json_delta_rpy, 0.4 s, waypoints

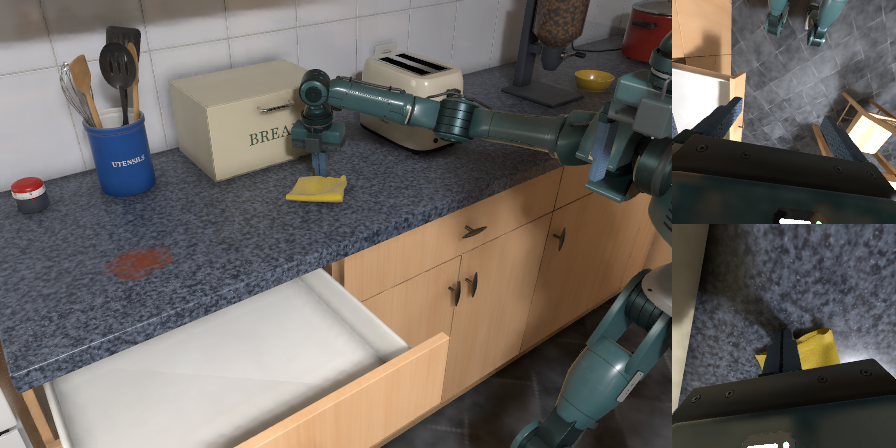R 332 -734 925, -9 -6 -99, -63 78 1, 2. L 351 -31 1201, 0 0 -100, 0 100 0, 110. Camera 949 217 1503, -48 -69 -54, -82 57 -1

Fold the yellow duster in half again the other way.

{"right": {"position": {"x": -0.6, "y": 1.2, "z": -2.0}, "rotation": {"roll": 0.0, "pitch": 0.1, "yaw": 0.0}, "grip": 0.00}, "left": {"position": {"x": 0.2, "y": -0.3, "z": 0.3}}}
